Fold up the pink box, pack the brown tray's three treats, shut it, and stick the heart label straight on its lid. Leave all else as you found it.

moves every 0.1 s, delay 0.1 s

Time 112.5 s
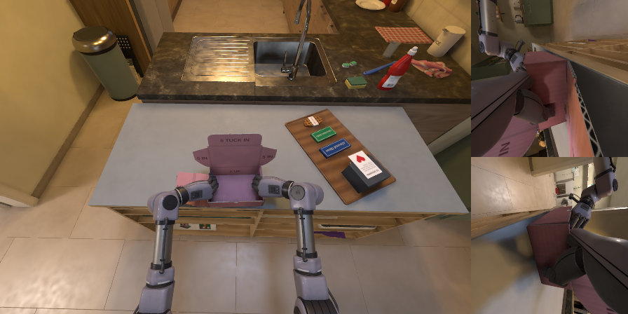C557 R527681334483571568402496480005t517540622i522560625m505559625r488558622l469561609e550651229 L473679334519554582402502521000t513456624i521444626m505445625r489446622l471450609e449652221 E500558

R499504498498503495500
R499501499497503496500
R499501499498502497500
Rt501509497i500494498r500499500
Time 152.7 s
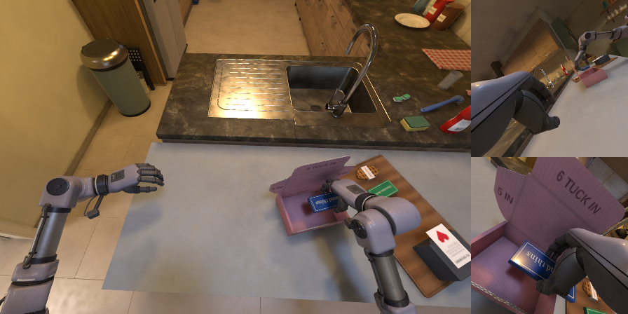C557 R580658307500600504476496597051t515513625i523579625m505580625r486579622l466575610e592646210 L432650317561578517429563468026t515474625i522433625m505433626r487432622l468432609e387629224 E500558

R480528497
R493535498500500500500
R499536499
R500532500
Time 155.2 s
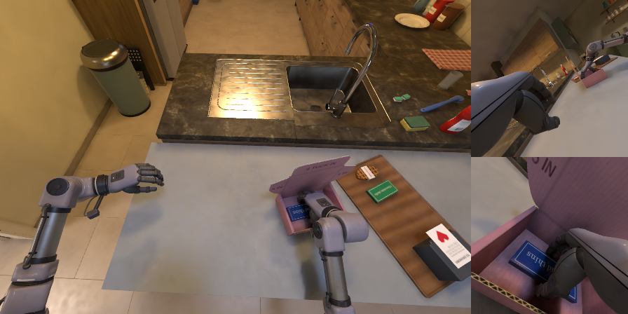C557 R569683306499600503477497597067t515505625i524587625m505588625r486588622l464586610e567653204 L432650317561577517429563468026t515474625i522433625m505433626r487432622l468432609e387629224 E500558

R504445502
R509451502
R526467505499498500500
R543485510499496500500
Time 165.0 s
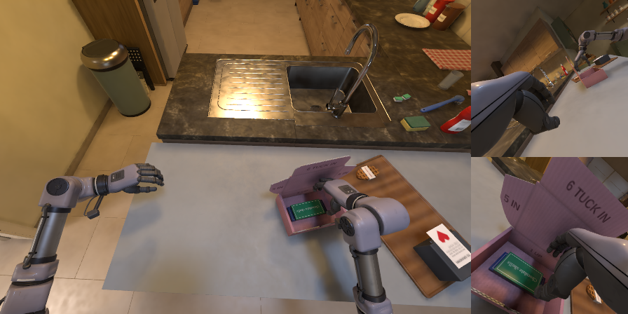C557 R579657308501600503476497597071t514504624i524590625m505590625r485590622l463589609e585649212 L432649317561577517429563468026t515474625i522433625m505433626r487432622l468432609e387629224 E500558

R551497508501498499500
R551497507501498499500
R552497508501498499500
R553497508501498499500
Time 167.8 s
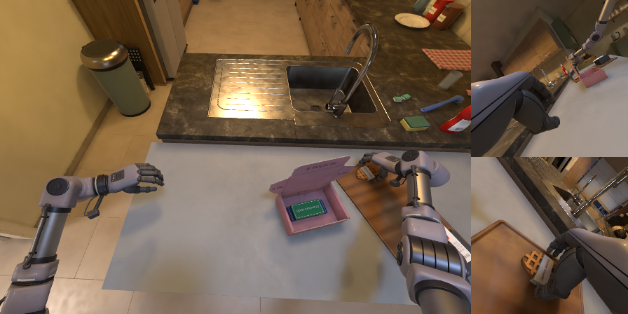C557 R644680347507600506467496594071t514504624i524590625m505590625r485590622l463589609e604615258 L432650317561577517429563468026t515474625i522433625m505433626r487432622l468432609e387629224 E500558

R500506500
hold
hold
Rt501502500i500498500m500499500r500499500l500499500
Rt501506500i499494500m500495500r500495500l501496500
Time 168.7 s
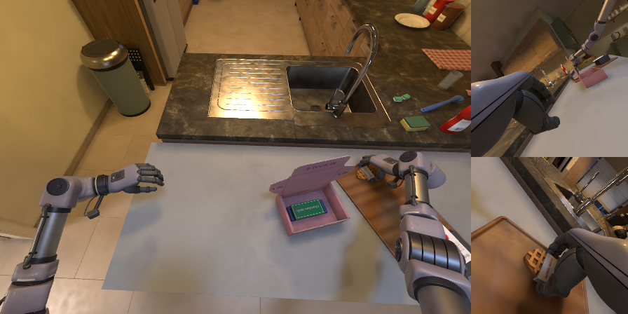C557 R644682347507600506467496594053t515512624i523580625m505581626r486580622l465578610e603614260 L432650317561577517429563468026t515474625i522433625m505433626r487432622l468432609e387629224 E500558

Rt500504500i500495500m500494499r500495500l501497500
Rt500499500i500499500m500499499l501496500
Rt500504500i500497500m500497500r500495500l501494500
Rt501507500i500497500m500497500
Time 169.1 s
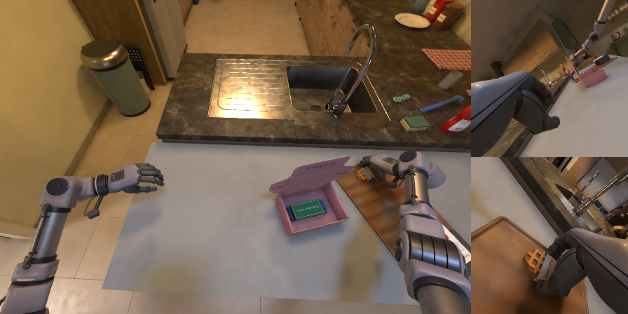C557 R644682347507600506467496594048t515513625i523577625m505577625r487574622l466575610e603614260 L432650317561577517429563468026t515474625i522433625m505433626r487432622l468432609e387629224 E500558

hold
Rt501507499i500497499m500497499r500498500l500499500
Rt500507499i500496499m500497499r500498500l500498500
Ri500496500m500497499r500498500
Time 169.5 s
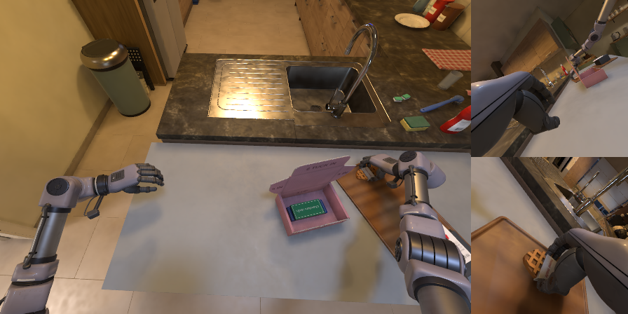C557 R644682347507600506467496594045t515516625i523575625m505576626r487571622l467571609e603614260 L432650317561577517429563468026t515474625i522433625m505433626r487432622l468432609e387629224 E500558

Rr500498500
R500499500m500497500l500499500
R500489500r500498500
R500477499t501506499i500496499m500496499l500499500
R500467499m500496499r500498500l500499500
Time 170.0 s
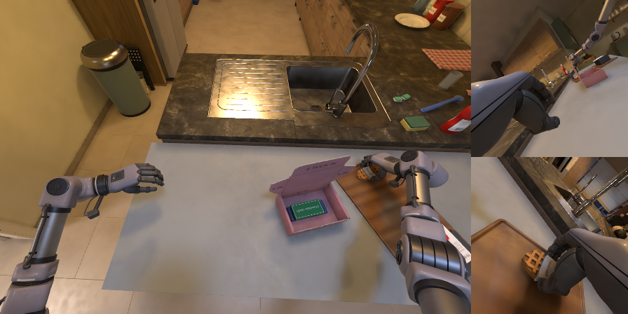C557 R644680347507600506467496594042t515517624i523574626m505575625r487569622l467569609e604615259 L432650317561577517429563468026t515474625i522433625m505433626r487432622l468432609e387629224 E500558

R499460498t500506499
R493460490500501500500l500499500
R484469479
R474483467500501501500
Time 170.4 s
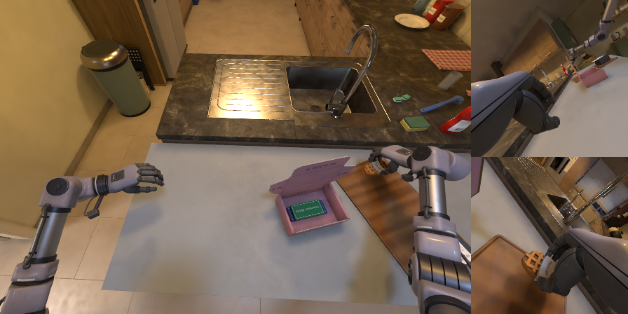C557 R641662344508599507468496595040t515518624i523573625m505573625r487568622l467568609e609619250 L432649317561577517429563468026t515474625i522433625m505433626r487432622l468432609e387629224 E500558

R468494461500502501500i500497500
R466500459
R465500460500502501500t501506500
R462500463r500499500l500499500
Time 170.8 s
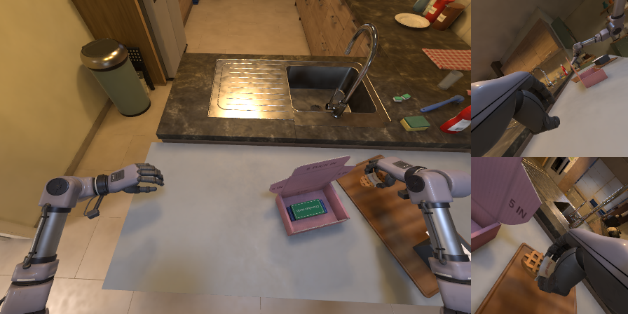C557 R630659330509599506470496595039t515518624i523572625m505573625r487568622l468568609e618624226 L432649317561577516429563468026t515474625i522433625m505433626r487432622l468432609e387629224 E500558

R459501467500501501500m500497500r500498500
R455500474500501501500t500504500l500499500
R451499479499501501500l500499500
R450499485499502501500t500503500r500499500l500499500
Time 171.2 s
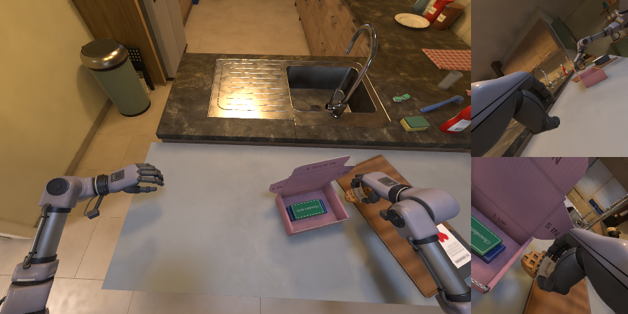C557 R609659314509599507473496596039t515518625i523572625m505572625r488566622l468567609e622623209 L432650317561577516429563468026t515474625i522433625m505433626r487432622l468432609e387629224 E500558

R450500489l500499500
R447499490500501501500
R447499491
R449501491500501500500t500503499r500499499
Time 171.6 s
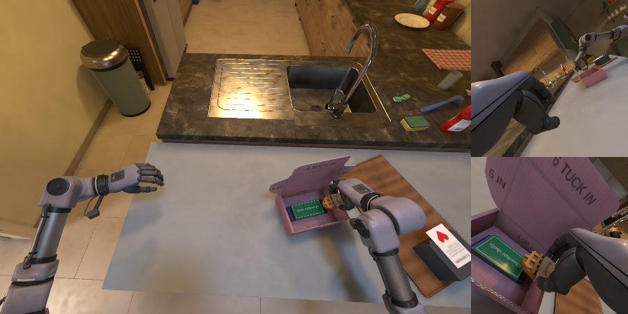C557 R587658309508600506475496597039t515518625i523572625m505572625r488566622l468566609e602641208 L432650317561577517429563468026t515474625i522433625m505433626r487432622l468432609e387629224 E500558

R452505491
R466516494499501500500
R482528497
R495531499
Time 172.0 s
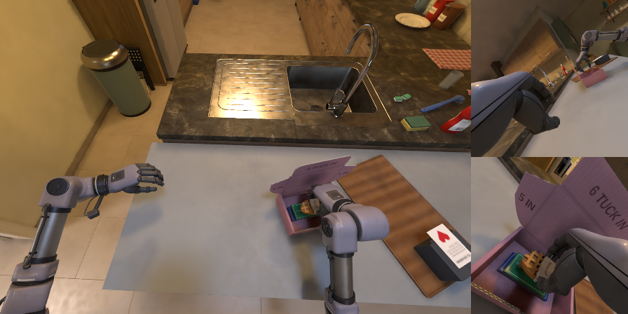C557 R570662306508600506476496597040t515517624i523572625m505572625r488565621l468566609e566653210 L432649317561578517429563468026t515474625i522433625m505433626r487432622l468432609e387629224 E500558

R499529501i500499500
R499522503
R499517504
R500510502
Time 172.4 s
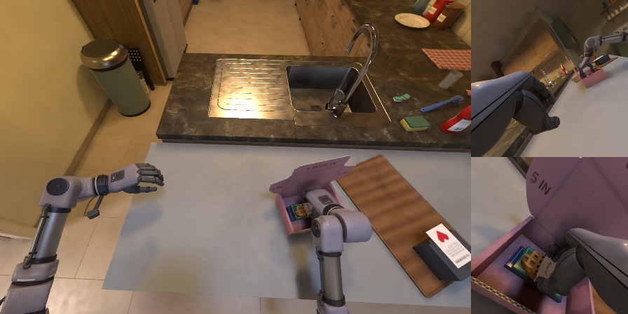C557 R568675306508600505476497597040t515517624i523572625m505572625r488565621l468566609e561654206 L432650317561577517429563468026t515474625i522433625m505433626r487432622l468432609e387629224 E500558

hold
R500501500
Ri500498500
hold
Rt500502500i500502500m500502500r500505501l499504501
Rt500495500i501510500m500510500r499513501l497514501
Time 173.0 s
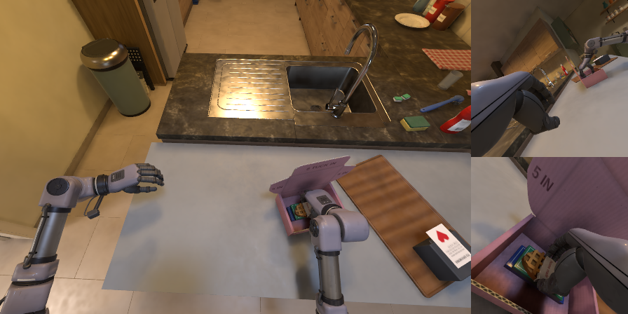C557 R568676307508600506476496597041t515516624i523572626m505572625r488565621l468566609e561654206 L432650317561577517429563468026t515474625i522433625m505433626r487432622l468432609e387629224 E500558

Rt500490500i501515500m500515500r498519501l496518500
R500501500t500491500i501512500m500513500r499514500l497516499
Rr499511499
hold
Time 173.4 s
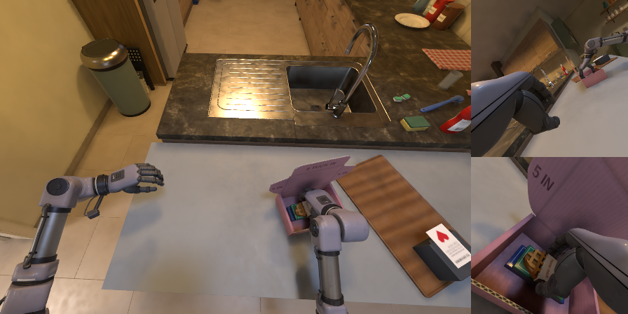C557 R568676307508600506476496597064t515507624i524586626m505586626r486583622l464585610e561654206 L432650317561577517429563468026t515474625i522433625m505433626r487432622l468432609e387629224 E500558

Rl500501500
hold
hold
R500479497 L500499502494499496500
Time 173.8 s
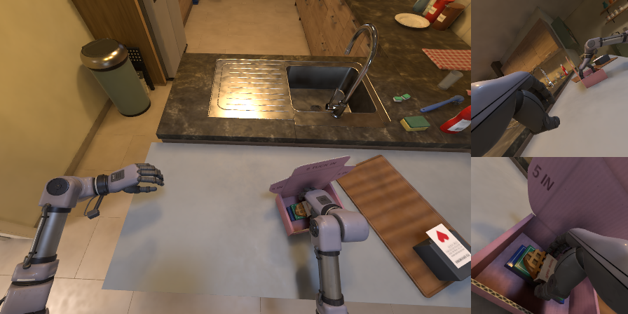C557 R568676307508600506476496597068t515505624i524588626m505589626r485589621l463588609e561654205 L432650317561577517429563468026t515474625i522433625m505433626r487432622l468432609e387629224 E500558

R502458494500500501500 L500499505487497492500
R505454494499500505500 L500499506485496491500
R509460494498500510500 L500499505485496491500
R511472494497500514500 L501500504486496490500
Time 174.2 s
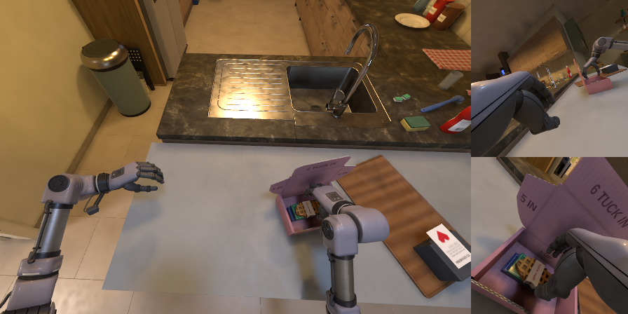C557 R569661304503600505477496597068t515505624i524588626m505589626r485589621l463588609e567653209 L432649319569572506438563454026t515474625i522433625m505433626r487432622l468432609e389630226 E500558

R511484495497500516500 L501500505486496490500
R511493496497500518500 L500500505485497491500
R510496496496500519500 L499499505485497491500
R510497496496500518500 L500499505485496491500
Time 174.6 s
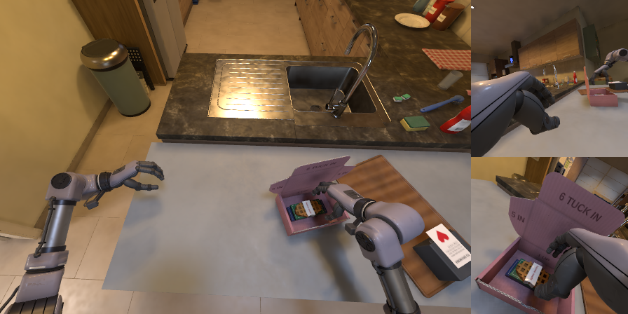C557 R573654302483598501477495597068t515505624i524588626m505589626r485589621l463588609e601641205 L432648320578563496448560439026t515474625i522433625m505433626r487432622l468432609e391631230 E500558

R510498497496500518500 L500500505485496491500
R510498497497500519500 L500500504486496491500
R510498497497501519500 L500500504486496490500
R511498497497501518500 L500501504486497491500
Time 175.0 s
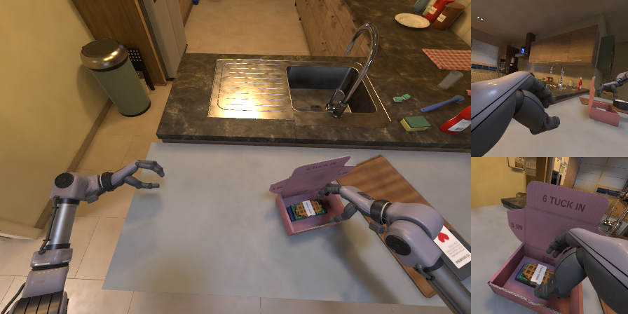C557 R576653300454589495478494597068t515505624i524588626m505589626r485589621l463588609e627616201 L433647322587547487462550422026t515474625i522433625m505433626r487432622l468432609e393632231 E500558

R511498497497501517500 L499500505485497491500
R511498498496501517500 L500499505485496490500
R511499498496500517500 L501500504486496491500
R509499497497500517500 L500501503485496491500
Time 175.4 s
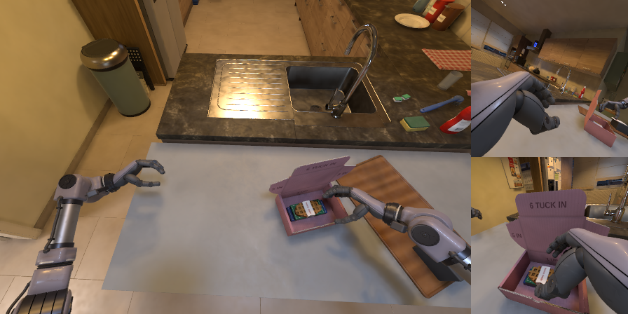C557 R580652299433574491481494598068t515505624i524588626m505589626r485589621l463588609e637596203 L433647324594530483473536411026t515474625i522433625m505433626r487432622l468432609e394632232 E500558

R509498497497501518500 L500500503485496491500
R509497497496500518500 L500500503486497491500
R508498497497500517500 L500500504486497491500
R504499498498500510500 L501500504485496491500
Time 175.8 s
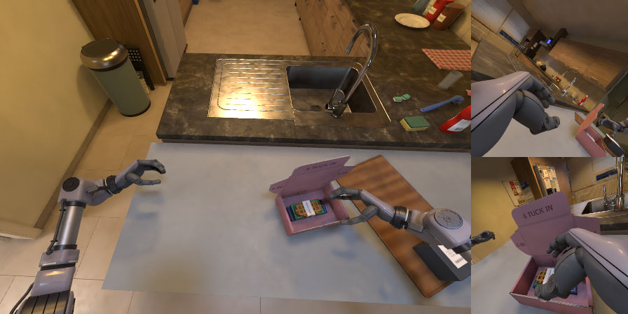C557 R584650298416553489483494598068t515505624i524588626m505589626r485589621l463588609e637597205 L433646325598513483481518403026t515474625i522433625m505433626r487432622l468432609e395633231 E500558

L501500503486496491500
L501500502492498494500
L500500501
L500500500500500500500
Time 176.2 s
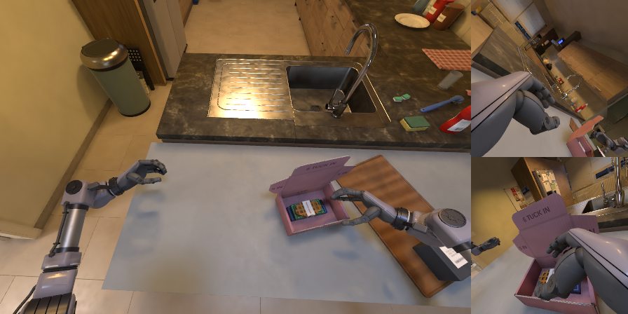C557 R584650297413548488483494598068t515505624i524588626m505589626r485589621l463588609e636599204 L434646327599500486486504401026t515474625i522433625m505433626r487432622l468432609e396634230 E500558

hold
Lt501492500i499507500m500491500r499491500l498492500
Lt503481498i499510499m500490501r499487501l499494501
Li499511498m500485503r499485502l497487499
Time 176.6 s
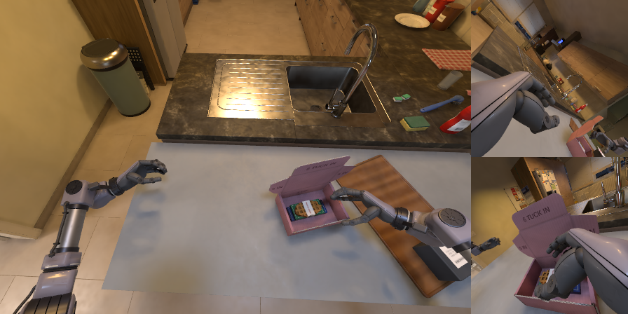C557 R584650297413548488483495598068t515505624i524588626m505589626r485589621l463588609e636599204 L434646327599500486486504401025t515472625i522434626m505430626r487430622l467430609e396634230 E500558

Li499512497m500485502r499485501l497487499
Li499510497m500484501r499485499l497487498
Lm500484500r499485498l497487497
Lm500484499r499485497l497488496
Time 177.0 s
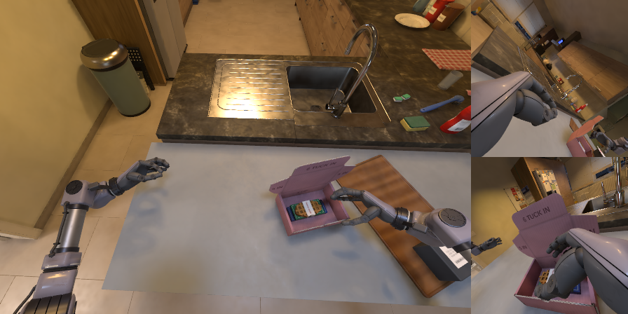C557 R584650297413548488483495598068t515505624i524588626m505589626r485589621l463588609e636599204 L434646327599500486486504401015t518458624i521447624m505408628r485407623l463412608e396634230 E500558

Lm500484498r499485496l497488495
Lm500484497r499485495l497488494
Lm500484496r499485495l497489493
Lm500484495r499489496l498491494
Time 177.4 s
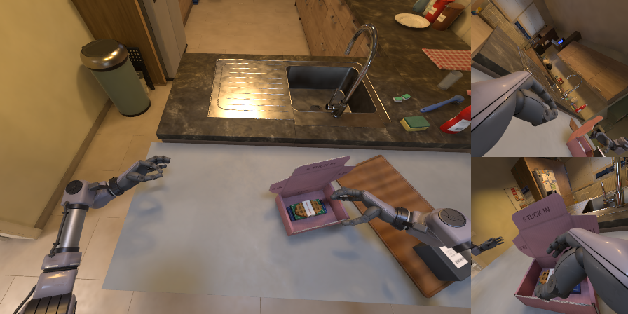C557 R584650297413548488483495598068t515505624i524588626m505589626r485589621l463588609e636599204 L434646327599500486486504401025t518459624i521448623m505389627r483389619l460397602e396634230 E500558

Lm500485493r499492497l498493494
Lr499494497l498493494
Lm500495497r499495498l499496496
Ll499496496
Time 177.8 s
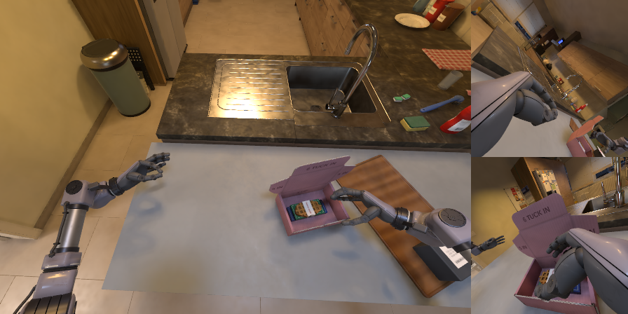C557 R584650297413548488483495598068t515505624i524588626m505589626r485589621l463588609e636599204 L434646327599500486486504401035t518459624i521448623m505370619r482376614l458387595e396634230 E500558

L500499500
Ll499497497
hold
hold
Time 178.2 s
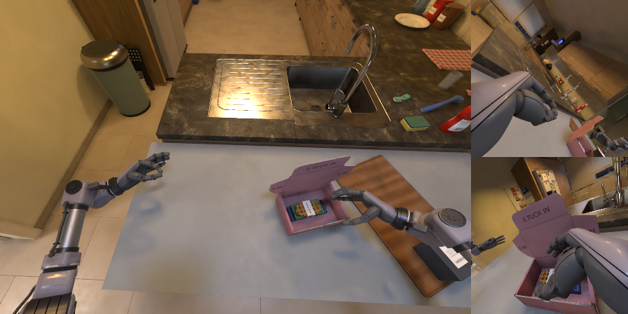C557 R584650297413548488483495598068t515505624i524588626m505589626r485589621l463588609e636599204 L434645327599500486486504401036t518459624i521448623m505368618r482373613l457384593e396634230 E500558

Rt502516500i499486499m500515499r499509500l498509497
Rt503523501i499492501r499515498l499506498 Ll500499499
Rt503523500i499490500m500516498r499515498l499505498
Rt503521499i499491500m500515497r499515496l499505498
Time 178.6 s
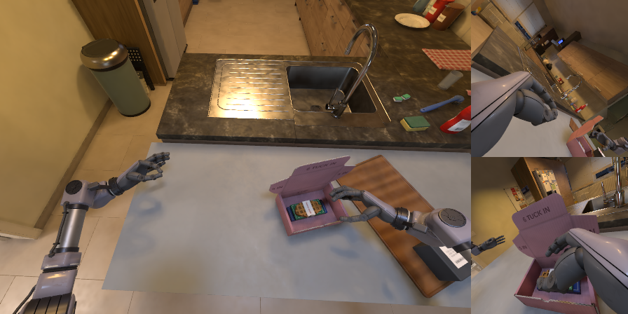C557 R584650297413548488483495598053t517522625i523579626m505602625r484600621l462594607e636599204 L434645327599500486486504401036t518459624i521448623m505368618r482373613l457384592e396634230 E500558

Rt503519497i499489499m500515496r499514496l499505498
Rt502513498i499490500m500512497r499511496l499505497
Ri499490499m500509498r499508497l499505497
Ri499490499m500506499r499506498l498507496
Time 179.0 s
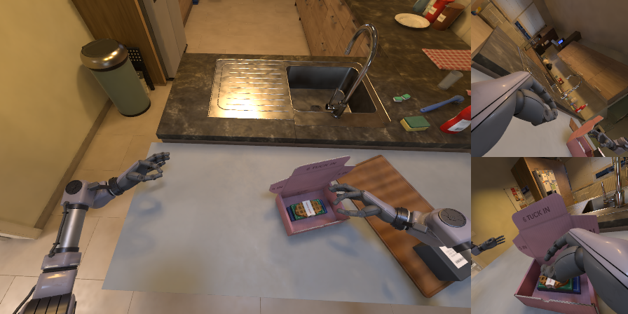C557 R584650297413548488483495598035t520543623i522566626m505620621r483617616l461599604e636599204 L434645327599500486486504401036t518459624i521448623m505368618r482373613l457384592e396634230 E500558

Ri499489497m500506499r500504499l498509494
Ri499489497m500505499r500504499l498507495
Ri499490497m500505499r500504499l499504497
Rm500504499r500504499l499504497
